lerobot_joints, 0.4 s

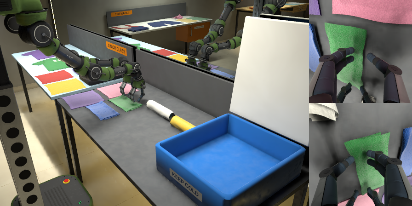R joints -14 40 45 -6 -62 -165, 678 -76 845, -29 -1 -96, -96 0 29, 29, tips 0 -24 145, 12 22 146, -12 23 146. L joints -15 42 42 -7 -61 -162, 682 61 846, -28 0 -96, 96 1 -28, 29, tips 0 24 145, 12 -23 146, -12 -22 146. Torso joints 668. Base. Camera -220 -1617 1644, 51 75 -42, 81 -58 -4
{"right_j1.pos": -13.8, "right_j2.pos": 40.1, "right_j3.pos": 45.2, "right_j4.pos": -6.3, "right_j5.pos": -62.4, "right_j6.pos": -164.7, "right_grip.pos": 23, "right_thumb_x.pos": 0.0, "right_thumb_y.pos": -23.7, "right_thumb_z.pos": 145.3, "right_index_x.pos": 11.5, "right_index_y.pos": 22.2, "right_index_z.pos": 146.4, "right_middle_x.pos": -11.5, "right_middle_y.pos": 22.6, "right_middle_z.pos": 146.3, "left_j1.pos": -15.2, "left_j2.pos": 41.9, "left_j3.pos": 41.9, "left_j4.pos": -7.4, "left_j5.pos": -61.1, "left_j6.pos": -162.1, "left_grip.pos": 23, "left_thumb_x.pos": 0.0, "left_thumb_y.pos": 23.9, "left_thumb_z.pos": 145.3, "left_index_x.pos": 11.5, "left_index_y.pos": -22.5, "left_index_z.pos": 146.4, "left_middle_x.pos": -11.5, "left_middle_y.pos": -22.4, "left_middle_z.pos": 146.5, "t1.pos": 668.0, "forward.pos": 0.0, "left.pos": 0.0, "turn_left.pos": 0.0}

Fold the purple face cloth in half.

{"right_j1.pos": -14.2, "right_j2.pos": 34.2, "right_j3.pos": 60.2, "right_j4.pos": -7.0, "right_j5.pos": -66.8, "right_j6.pos": -165.4, "right_grip.pos": 31, "right_thumb_x.pos": 0.0, "right_thumb_y.pos": -28.8, "right_thumb_z.pos": 145.3, "right_index_x.pos": 11.5, "right_index_y.pos": 28.2, "right_index_z.pos": 146.4, "right_middle_x.pos": -11.5, "right_middle_y.pos": 27.6, "right_middle_z.pos": 146.2, "left_j1.pos": -15.8, "left_j2.pos": 35.6, "left_j3.pos": 58.0, "left_j4.pos": -8.7, "left_j5.pos": -66.2, "left_j6.pos": -162.2, "left_grip.pos": 31, "left_thumb_x.pos": 0.0, "left_thumb_y.pos": 28.9, "left_thumb_z.pos": 145.3, "left_index_x.pos": 11.5, "left_index_y.pos": -27.5, "left_index_z.pos": 146.4, "left_middle_x.pos": -11.5, "left_middle_y.pos": -27.4, "left_middle_z.pos": 146.5, "t1.pos": 668.0, "forward.pos": 0.0, "left.pos": -0.1, "turn_left.pos": 0.0}
